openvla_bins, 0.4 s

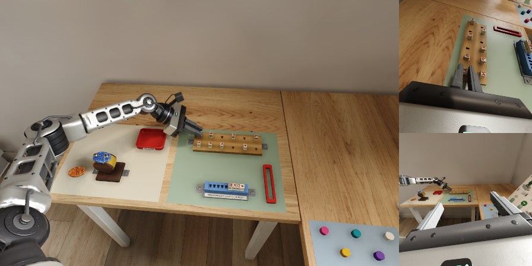R 158 374 240, 5 -74 67, 98 -10 -18, 110. L -4 -6 870, 82 42 40, -10 78 -62, 12. Camera 715, -3 -62 -78

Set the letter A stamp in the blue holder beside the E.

128 128 128 128 128 128 255 130 115 99 128 128 128 0
